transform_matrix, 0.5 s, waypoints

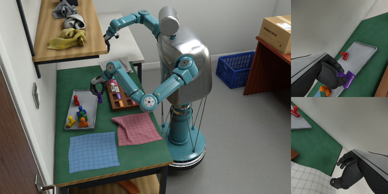R 511 -388 937, 0 0 -100, 100 -9 0, 44, tips 15 17 125, 22 76 125, 4 77 125. L 603 111 928, 1 0 -100, -95 31 -1, 13, tips 16 -31 124, 21 -58 125, 4 -61 125. Base. Camera 660 1445 1901, -20 -77 -61, -97 25 1
right matrix: 0.091 0.996 -0.005 0.511 0.996 -0.091 -0.002 -0.388 -0.002 -0.004 -1.000 0.937; gripper: 0.044; thumb: 0.015 0.017 0.125; index: 0.022 0.076 0.125; middle: 0.004 0.077 0.125
left matrix: -0.313 -0.950 0.009 0.603 -0.950 0.313 0.002 0.111 -0.005 -0.008 -1.000 0.928; gripper: 0.013; thumb: 0.016 -0.031 0.124; index: 0.021 -0.058 0.125; middle: 0.004 -0.061 0.125
base: 0.000 0.000 0.000

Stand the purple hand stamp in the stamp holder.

right matrix: 0.091 0.996 -0.004 0.511 0.996 -0.091 -0.002 -0.388 -0.002 -0.004 -1.000 0.937; thumb: 0.015 0.018 0.124
left matrix: -0.273 -0.962 -0.001 0.525 -0.962 0.273 -0.001 0.057 0.002 0.001 -1.000 0.922; gripper: 0.000; thumb: 0.016 -0.049 0.118; index: 0.020 -0.047 0.121; middle: 0.005 -0.053 0.122
